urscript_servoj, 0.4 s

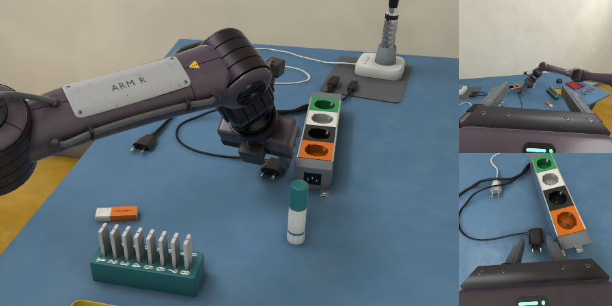R joints 67 38 -54 52 -64 -6 -130, 715 -261 37, 44 38 -81, 65 -76 0, 46. L joints 30 90 -22 127 -8 32 -85, 469 132 358, 37 -93 -7, -93 -37 4, 110. Torso joints 641. Camera 307 -938 536, 38 76 -53, 89 -45 -1
servoj([1.1613, 0.6582, -0.9461, 0.9080, -1.1227, -0.0996, -2.2688]) # right
rq_move(149) # right
servoj([0.5288, 1.5711, -0.3910, 2.2185, -0.1413, 0.5508, -1.4751]) # left
rq_move(0) # left
set_torso([0.641])

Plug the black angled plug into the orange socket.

servoj([1.1542, 0.6164, -0.9698, 0.8374, -1.0765, -0.0858, -2.3067]) # right
servoj([0.5283, 1.5729, -0.3911, 2.2193, -0.1389, 0.5511, -1.4741]) # left
